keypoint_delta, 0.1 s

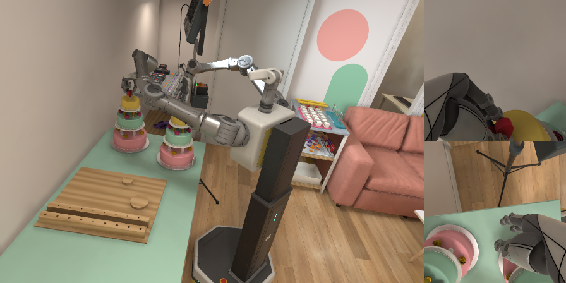R -163 685 1719, -69 41 -59, 31 91 27, 45, tips 26 88 116, 35 145 115, 6 155 121, -23 146 116. L -407 664 1607, -5 100 0, 100 5 -6, 7, tips 16 -37 134, 26 -60 136, 6 -61 135, -11 -47 60. Base. Camera 1027, 7 50 86, 99 -15 0

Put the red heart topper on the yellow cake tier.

R499500500502505502500497500t500501500m500500500r500500500 L499502501493500499508500498t498493498i499504499m500503499r500501500 B500500500
